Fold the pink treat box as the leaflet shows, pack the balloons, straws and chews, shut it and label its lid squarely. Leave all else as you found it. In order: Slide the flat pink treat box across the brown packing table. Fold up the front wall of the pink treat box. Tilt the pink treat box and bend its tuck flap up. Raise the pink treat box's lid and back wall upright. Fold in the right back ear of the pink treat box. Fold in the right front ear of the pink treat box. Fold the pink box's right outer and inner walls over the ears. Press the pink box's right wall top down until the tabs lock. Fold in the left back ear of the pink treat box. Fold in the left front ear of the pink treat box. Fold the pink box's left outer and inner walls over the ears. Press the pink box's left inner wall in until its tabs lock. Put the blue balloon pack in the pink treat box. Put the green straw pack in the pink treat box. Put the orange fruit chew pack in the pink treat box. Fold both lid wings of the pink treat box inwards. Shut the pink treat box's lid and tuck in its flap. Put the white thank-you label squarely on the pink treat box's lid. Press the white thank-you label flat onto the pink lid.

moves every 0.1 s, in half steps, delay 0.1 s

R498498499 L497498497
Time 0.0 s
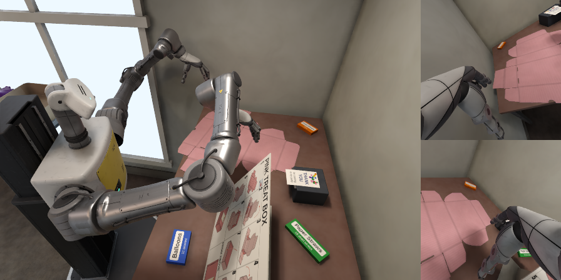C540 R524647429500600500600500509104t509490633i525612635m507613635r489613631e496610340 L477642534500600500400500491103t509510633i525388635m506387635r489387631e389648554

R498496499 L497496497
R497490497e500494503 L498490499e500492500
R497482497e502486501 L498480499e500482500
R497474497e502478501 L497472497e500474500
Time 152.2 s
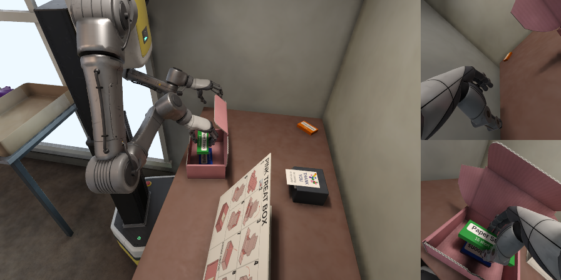C540 R489664444501599512600498503042t514521634i525579636m507580635r488579632e437613353 L499669534541590517409540506077t511496634i525402636m507402635r489402632e373617545

Rt499514497
Rt499514497
R499504502t499514497r501497499
R506532502t499514497
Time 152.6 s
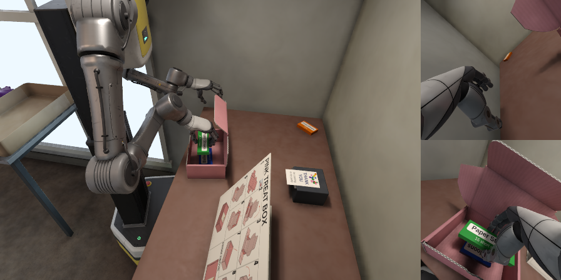C540 R489665444501599512600498503042t514521634i525579636m507580635r489579632e437613353 L499669534541590517409540506077t511496634i525402636m507402635r489402632e373617545

R512560502t499514498
R510572501t499514498r500498500e504506508
R504566498t499514498e502504507
R500550500t499514497
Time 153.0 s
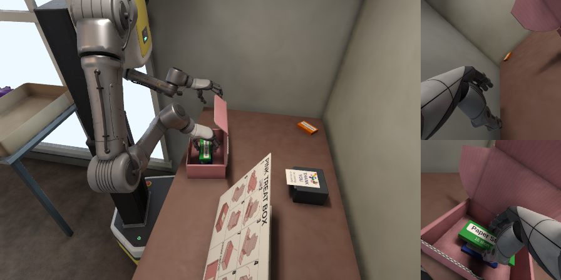C540 R491678444501599512600499503042t514521634i525579636m507580635r489579632e437615355 L499669534541590517409540506077t511496634i525402636m507402635r489402632e373617545

R497534500t499511498i499494499r500498500
R497518500t500504500i500498500m500499500r500499500
Rt500499500i500501500m500501500r500501500
hold
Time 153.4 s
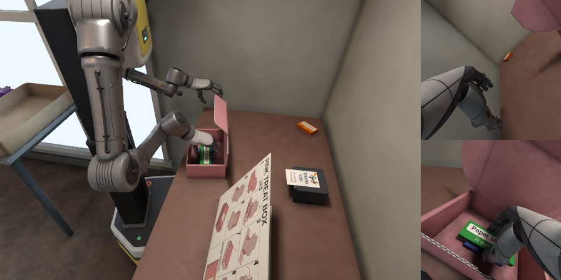C540 R491683445501599512600498503045t513519634i525580636m507580635r489580632e436615356 L499669534541590517409540506077t511496634i525402636m507402635r489402632e373617545

R500498500i500501500m500501500r500501500
Rt500499500i500501500m500501500r500501500
Rt500498500i500503500m500503500r500503500
Rt499494500i500507500m500507500r500508500
Ri500507500m500507500r500508500
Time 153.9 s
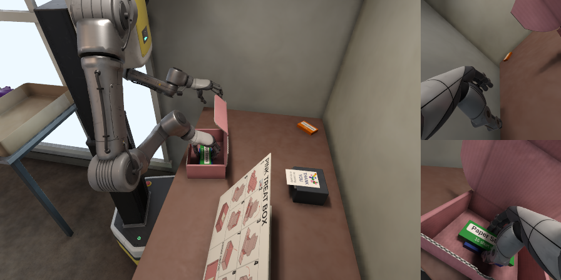C540 R491683444501599512600498503052t513516634i525584636m507584635r489584632e436615356 L499669534541590517409540506077t511496634i525402636m507402635r489402632e373617545

hold
hold
hold
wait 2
R500458500 L474488491502486501500t500499499i500502499m500502500r500501500e474492457
